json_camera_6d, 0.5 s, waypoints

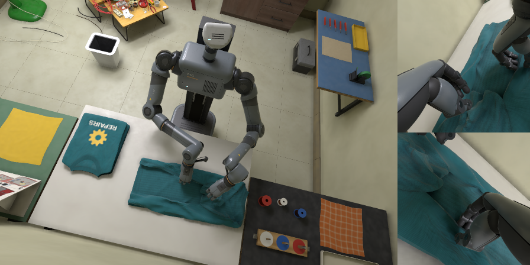R -66 262 1300, -10 27 96, -22 93 -28, 14, tips 17 30 123, 25 60 125, 6 62 125, -14 63 121. L 72 317 1201, -18 42 89, 77 -50 39, 11, tips 17 -33 123, 25 -61 124, 6 -60 125, -14 -61 121. Base. Camera 1324, 13 -38 -92
{"right": {"position": [-0.066, 0.262, 1.300], "rotation": [0.970, 0.239, 0.030, -0.222, 0.934, -0.281], "gripper": 0.014, "thumb": [0.017, 0.030, 0.123], "index": [0.025, 0.060, 0.125], "middle": [0.006, 0.062, 0.125], "ring": [-0.014, 0.063, 0.121]}, "left": {"position": [0.072, 0.317, 1.201], "rotation": [-0.607, -0.758, 0.239, 0.775, -0.496, 0.392], "gripper": 0.011, "thumb": [0.017, -0.033, 0.123], "index": [0.025, -0.061, 0.124], "middle": [0.006, -0.060, 0.125], "ring": [-0.014, -0.061, 0.121]}, "base": [0.000, 0.000, 0.000]}

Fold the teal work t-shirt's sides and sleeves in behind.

{"right": {"position": [-0.066, 0.260, 1.302], "rotation": [0.970, 0.240, 0.030, -0.222, 0.934, -0.281], "gripper": 0.000, "thumb": [0.017, 0.038, 0.124], "index": [0.023, 0.048, 0.124], "middle": [0.006, 0.052, 0.125], "ring": [-0.014, 0.054, 0.121]}, "left": {"position": [0.072, 0.317, 1.201], "rotation": [-0.607, -0.758, 0.239, 0.775, -0.496, 0.392], "gripper": 0.011, "thumb": [0.017, -0.034, 0.123], "index": [0.025, -0.061, 0.124], "middle": [0.006, -0.061, 0.124], "ring": [-0.014, -0.061, 0.121]}, "base": [0.000, 0.000, 0.000]}
